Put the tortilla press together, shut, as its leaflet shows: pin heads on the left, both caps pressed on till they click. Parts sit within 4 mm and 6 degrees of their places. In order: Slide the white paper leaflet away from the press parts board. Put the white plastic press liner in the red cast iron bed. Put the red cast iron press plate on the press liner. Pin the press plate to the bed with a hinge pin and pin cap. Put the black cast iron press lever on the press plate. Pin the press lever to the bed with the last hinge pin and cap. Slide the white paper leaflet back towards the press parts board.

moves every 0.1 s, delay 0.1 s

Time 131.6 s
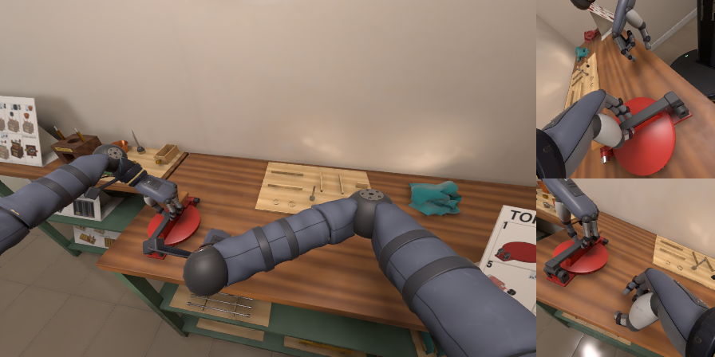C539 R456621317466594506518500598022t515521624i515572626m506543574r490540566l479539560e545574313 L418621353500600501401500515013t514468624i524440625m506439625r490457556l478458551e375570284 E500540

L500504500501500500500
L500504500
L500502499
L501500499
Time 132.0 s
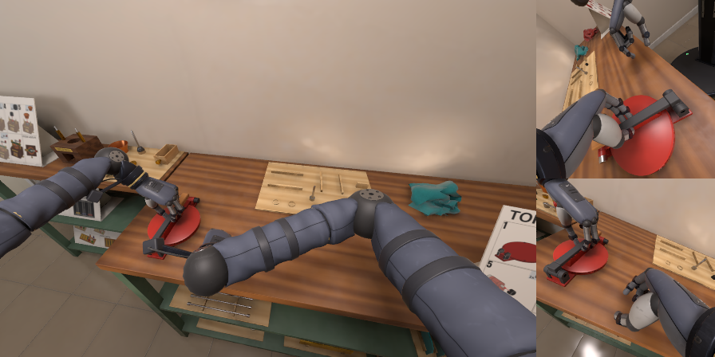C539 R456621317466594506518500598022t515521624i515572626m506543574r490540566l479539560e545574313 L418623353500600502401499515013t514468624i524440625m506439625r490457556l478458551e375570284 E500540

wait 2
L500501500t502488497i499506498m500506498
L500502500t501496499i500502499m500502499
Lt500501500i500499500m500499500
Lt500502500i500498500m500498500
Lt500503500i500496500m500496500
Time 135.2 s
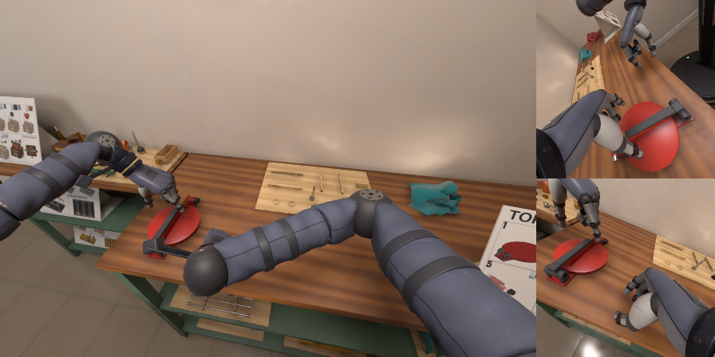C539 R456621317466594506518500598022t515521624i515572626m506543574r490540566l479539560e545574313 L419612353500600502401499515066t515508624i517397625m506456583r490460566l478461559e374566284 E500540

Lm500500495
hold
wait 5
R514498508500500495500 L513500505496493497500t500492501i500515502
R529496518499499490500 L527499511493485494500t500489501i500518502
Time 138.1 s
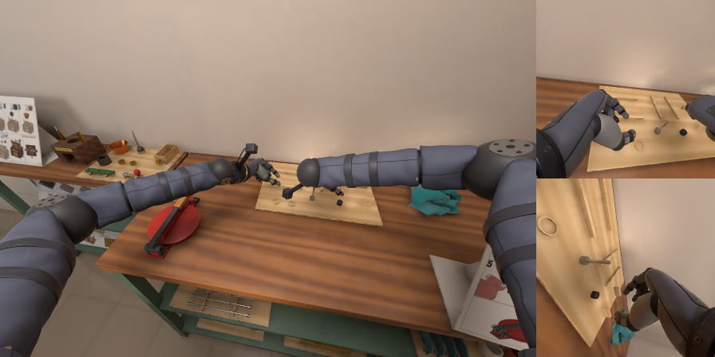C539 R558610374574567501499500600022t515521624i515572626m506543574r490540566l479539560e584544308 L504609382577564501502499400013t515473624i515434625m506456574r490460566l479461560e404571307 E500540

hold
hold
hold
R500500500
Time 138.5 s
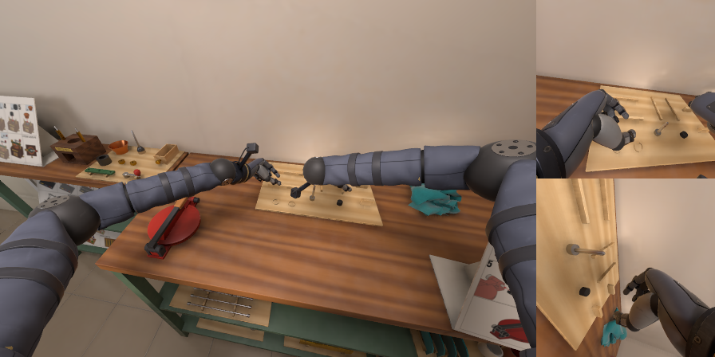C539 R562610376577564501498500600022t515521624i515572626m506543574r490540566l479539560e585544308 L504609382577564502503499400013t515473624i515434625m506456574r490460566l479461560e405571307 E500540

hold
R499500500
L498500500
R499500500
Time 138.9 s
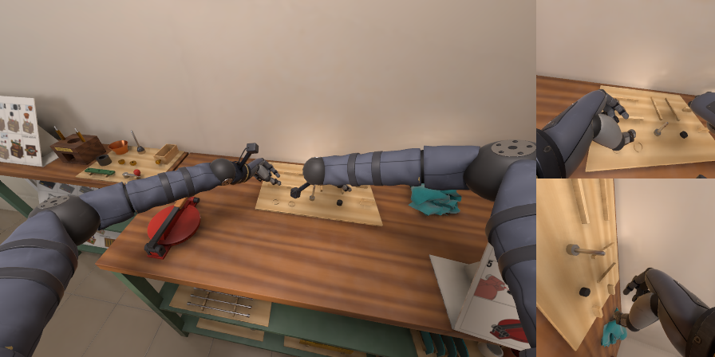C539 R561610376577564501498500600022t515521624i515572626m506543574r490540566l479539560e585544308 L504609382577564502503499400013t515473624i515434625m506456574r490460566l479461560e404571307 E500540

hold
hold
R500515500
R500530500500499500500e494514504
R500537501
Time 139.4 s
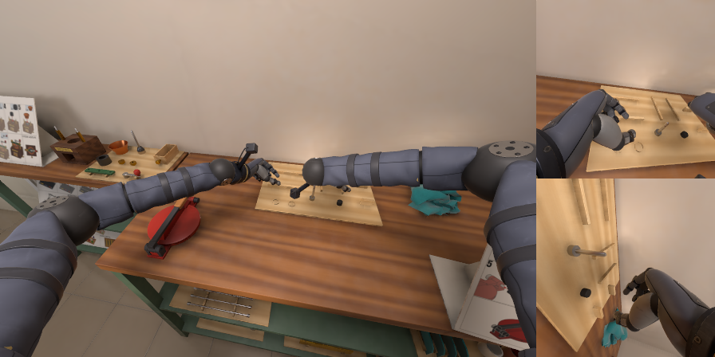C539 R561615376576564501498500600022t515521624i515572626m506543574r490540566l479539560e584548309 L504609382577564502503500400013t515473624i515434625m506456574r490460566l479461560e404571307 E500540

R500536501
R500531499
R500522499
R500514500
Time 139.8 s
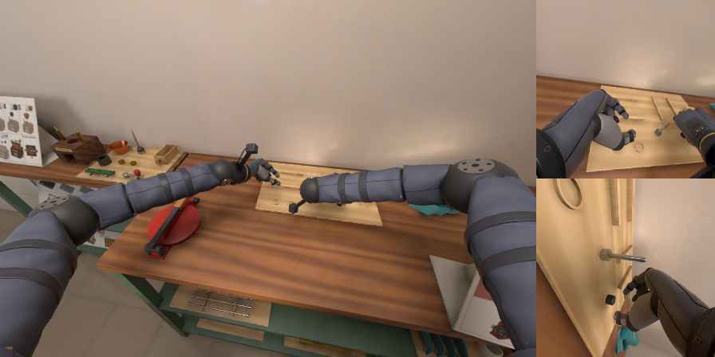C539 R561629376577564502497500600022t515521624i515572626m506543574r490540566l479539560e581556310 L504609382577564502503499400013t515473624i515434625m506456574r490460566l479461560e404571307 E500540

R500509500
hold
hold
hold
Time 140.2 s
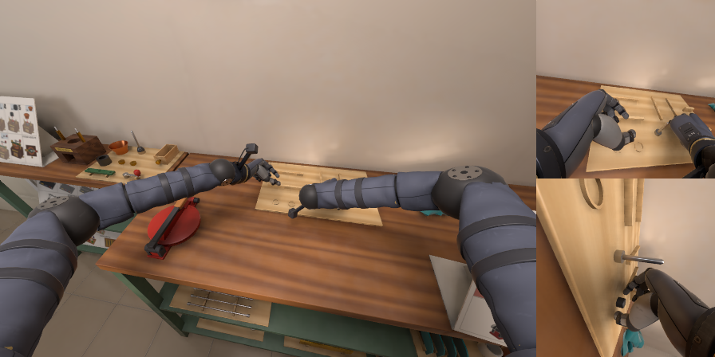C539 R561633376577564502497500600022t515521624i515572626m506543574r490540566l479539560e580558310 L504609382577564502503499400013t515473624i515434625m506456574r490460566l479461560e404571307 E500540

R500484500e502488500
R500467500e507479498
R500457499e509473496
R499458498
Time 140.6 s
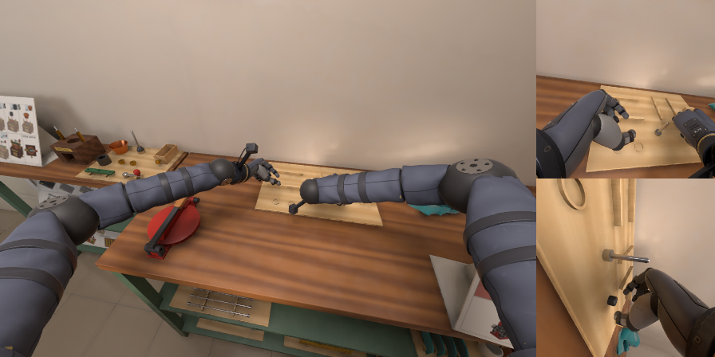C539 R561624376576564502497500600022t515521624i515572626m506543574r490540566l479539560e583550309 L504610382577564502503499400013t515473624i515434625m506456574r490460566l479461560e404572307 E500540

R496477497
R492501496500501500500
R494523497
R498535500
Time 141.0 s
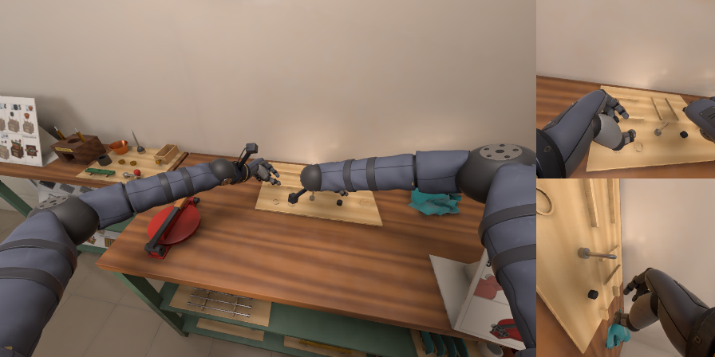C539 R559617375576565502497500600022t515521624i515572626m506543574r490540566l479539560e582549310 L504609382577564502503500400013t515473624i515434625m506456574r490460566l479461560e404571307 E500540

R500535500
R500527500e492514503
R500518499
R500510499
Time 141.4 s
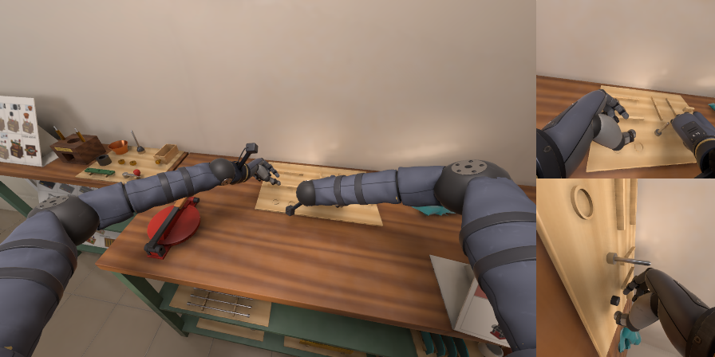C539 R559630375577564502498500600022t515521624i515572626m506543574r490540566l479539560e579555311 L504609382577564502503499400013t515473624i515434625m506456574r490460566l479461560e404571307 E500540

R500504500
R500501500
hold
hold
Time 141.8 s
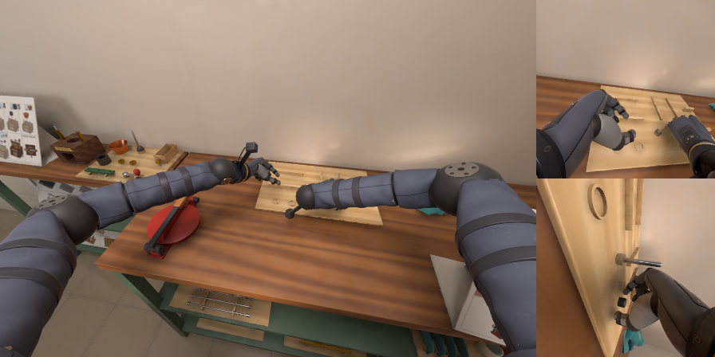C539 R559632375577564502498500600022t515521624i515572626m506543574r490540566l479539560e579556311 L504608382577564502503499400013t515473624i515434625m506456574r490460566l479461560e404571307 E500540

Rt500504500i500494500 L511501499
R501500500 L521502499
Rt500504500i500494500 L524502500501500500500
Rt500504500i500494500 L520502500
